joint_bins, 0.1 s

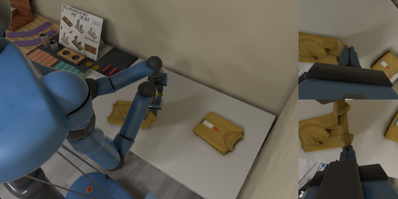R joints -7 5 119 3 -108 -19, 490 -151 163, 27 9 -96, 46 -89 4, 6. L joints -32 42 63 -9 -95 -122, 624 -85 163, 21 5 -98, 46 -89 6, 7. Torso joints 721. Base. Camera -83 -667 1129, 48 45 -75, 63 -77 -6

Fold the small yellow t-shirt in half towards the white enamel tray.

123 126 131 125 128 132 18 130 122 140 130 125 126 19 128 128 128 128
